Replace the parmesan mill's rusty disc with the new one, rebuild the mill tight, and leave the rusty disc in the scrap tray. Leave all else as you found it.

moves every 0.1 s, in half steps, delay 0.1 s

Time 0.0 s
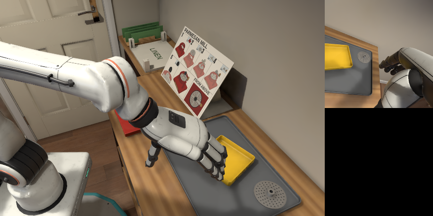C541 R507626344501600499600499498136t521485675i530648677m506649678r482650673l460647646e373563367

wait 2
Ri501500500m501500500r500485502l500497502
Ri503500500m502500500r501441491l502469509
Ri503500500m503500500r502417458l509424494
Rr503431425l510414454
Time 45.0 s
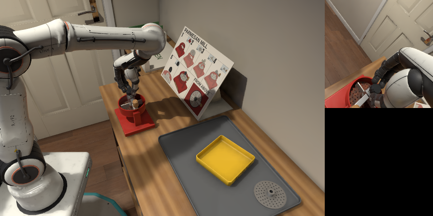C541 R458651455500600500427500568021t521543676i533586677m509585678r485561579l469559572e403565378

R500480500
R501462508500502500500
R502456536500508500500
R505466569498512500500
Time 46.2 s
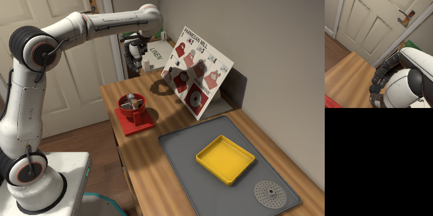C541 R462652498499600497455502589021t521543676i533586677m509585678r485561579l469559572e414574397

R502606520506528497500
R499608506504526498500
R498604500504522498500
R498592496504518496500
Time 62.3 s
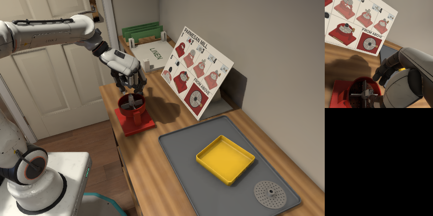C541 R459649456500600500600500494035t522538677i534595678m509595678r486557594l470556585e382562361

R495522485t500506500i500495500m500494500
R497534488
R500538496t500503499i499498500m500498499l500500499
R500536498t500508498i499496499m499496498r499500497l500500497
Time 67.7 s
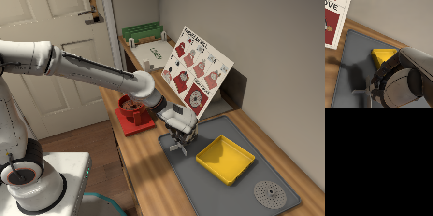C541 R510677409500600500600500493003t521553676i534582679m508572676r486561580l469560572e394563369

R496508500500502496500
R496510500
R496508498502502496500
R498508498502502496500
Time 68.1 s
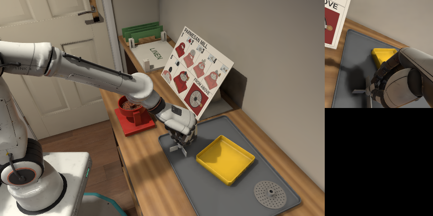C541 R510679409502600500600498492003t521553676i534582679m508572676r486561580l469560572e394563369

R498506498500502496500
R498498498500500500500
hold
hold
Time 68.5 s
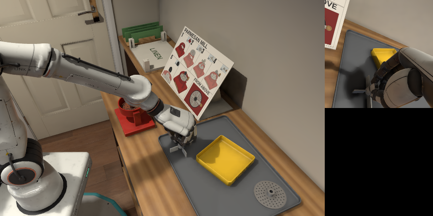C541 R510679409503600501600497491003t521553676i534582679m508572676r486561580l469560572e394563369

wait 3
Rt503508498i498491497
Rt501503499i499496499
Rt500499500i500501500
Rt500499500i500501500m500501500
Rt500499500i500502500m500503500
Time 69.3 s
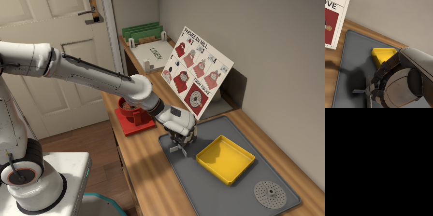C541 R510680409503600501600497491006t520551676i534584679m508572676r486561580l469560572e394563369

Rt500498500i500502500m500504500
Rt501495500i500504500m500506501r500500501l500500501
Rt501492500i500506499m500512501r500500504l500500504
Rt501495500i500504499m501512501r500498505l501497507
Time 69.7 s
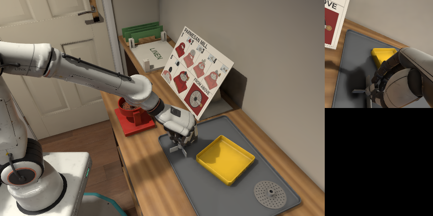C541 R510680409503600501600497491016t521546676i534588678m508580676r486561581l468560574e394563369

Rm501509501r500497509l502495506
R500498498r500499506l501497506
R500484498r499501505l501499505
R500466500r500500503
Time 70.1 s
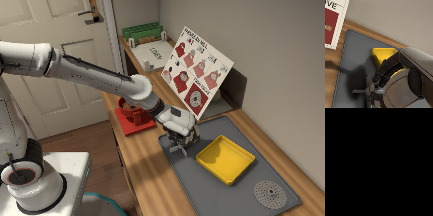C541 R510679409503600501600497491024t521544676i534590678m509589677r486559590l470555582e394563369

R498438500l500500502
R498416500r500499502l500500501
R498400502500500502500r500499502
R493396507497500506500i500499500
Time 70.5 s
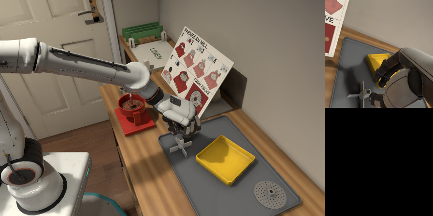C541 R510662409503600501600497491024t522544676i534590678m509589677r486558593l469555584e387562366

R473406525r500499501
R447426549
R429452563
R422470570500500504500
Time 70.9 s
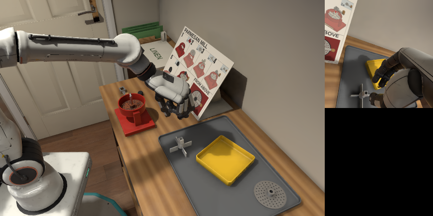C541 R500646418502600500600498491024t522544676i534589678m509589677r486557594l470555584e379562362

R420486574
R420494576
R418498576
R418500576
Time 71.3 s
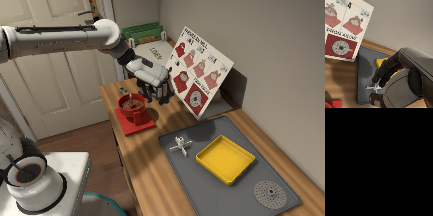C541 R482644434502600500600498490024t522544676i534589678m509589677r486557594l470555584e378562358

R416502576
R418502574
R425506569
R436512560
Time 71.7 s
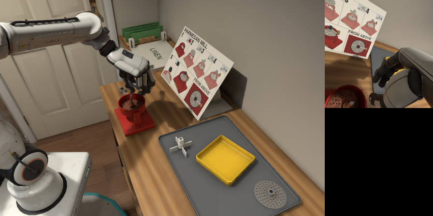C541 R465644450502600500600498490024t522544676i534589678m509589677r486557594l470555584e381562359

R456520540
R480526516
R494522503
hold
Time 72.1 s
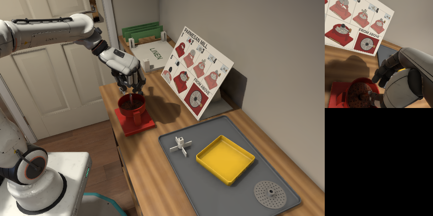C541 R459649455501600500600499491024t522544676i534589678m509589677r486557594l470555584e383562362

hold
R500498498500500500500
hold
R498500498
R498512498
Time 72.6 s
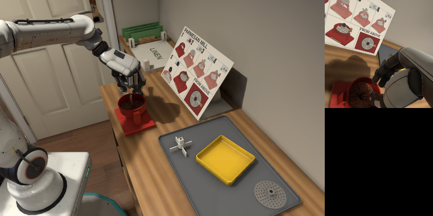C541 R459649455500600500600500491024t522544676i534589678m509589677r486557594l470555584e383562362

R498526498
R498544498
R498556498
R496562498
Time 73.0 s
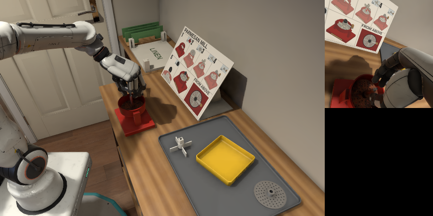C541 R458658456500600500600500491024t522544676i534589678m509589677r486557594l470555584e384562364

R496558498
R498546498
R500530498
R500516498
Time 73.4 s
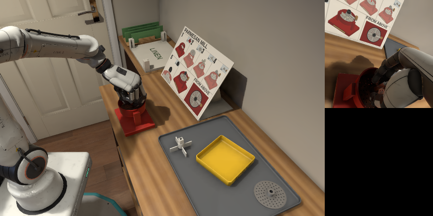C541 R458669456500600500600500491024t522544676i534589678m509589677r486557594l470555584e385562368

R498506498
hold
Rm500501501
Ri500499500m500500501
Rt500504500i500496500m500496500
Rm500495500
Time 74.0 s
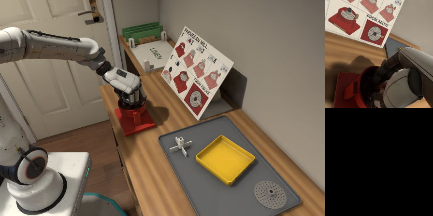C541 R458670456500600500600500491023t522544676i534588678m509589678r486557594l470555584e385562368

Ri500496500m500495500
R500498498t500503500i500496500m500495500
Rt500503500i500496500m500495500
Rt499500500i500495500m500500499
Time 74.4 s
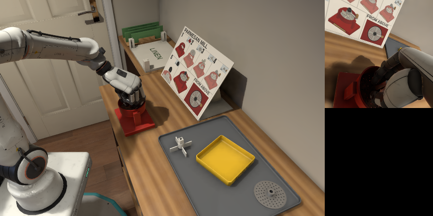C541 R458670456500600500600500491014t522548676i534583678m509583679r486557594l470555584e385562368

Rt500503499i499499499m500498498
Rt500507498i499498499m499495498r500501496l501501497
Rt501508497r500500496l501501496
Rt501507498i499497499r500500496
